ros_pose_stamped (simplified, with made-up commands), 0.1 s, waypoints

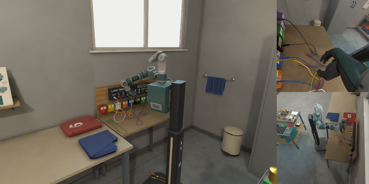R 508 -170 1002, 26 -16 -95, -80 -58 -13, 29, tips 15 25 124, 23 69 125, 6 68 125, -10 40 66, -22 39 60. Base. Camera -601 1145 1556, 59 -76 -26, -79 -61 0
pose: {position: {x: 0.5078, y: -0.1703, z: 1.0024}, orientation: {x: 0.875, y: -0.458, z: 0.156, w: 0.010}}
gripper: {position: 0.0286}
thumb: {thumb_x: 0.0151, thumb_y: 0.0249, thumb_z: 0.1243}
index: {index_x: 0.0234, index_y: 0.0688, index_z: 0.1249}
middle: {middle_x: 0.0063, middle_y: 0.0681, middle_z: 0.1251}
ring: {ring_x: -0.0098, ring_y: 0.0405, ring_z: 0.0663}
little: {little_x: -0.0216, little_y: 0.0386, little_z: 0.0599}
base: {forward: 0.0000, left: 0.0000, turn_left: 0.000}

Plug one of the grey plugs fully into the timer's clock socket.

pose: {position: {x: 0.4900, y: -0.1847, z: 0.9811}, orientation: {x: 0.857, y: -0.495, z: 0.139, w: 0.022}}
gripper: {position: 0.0296}
thumb: {thumb_x: 0.0151, thumb_y: 0.0250, thumb_z: 0.1243}
index: {index_x: 0.0233, index_y: 0.0686, index_z: 0.1249}
middle: {middle_x: 0.0063, middle_y: 0.0689, middle_z: 0.1251}
ring: {ring_x: -0.0099, ring_y: 0.0406, ring_z: 0.0646}
little: {little_x: -0.0214, little_y: 0.0386, little_z: 0.0600}
base: {forward: 0.0002, left: 0.0000, turn_left: 0.000}
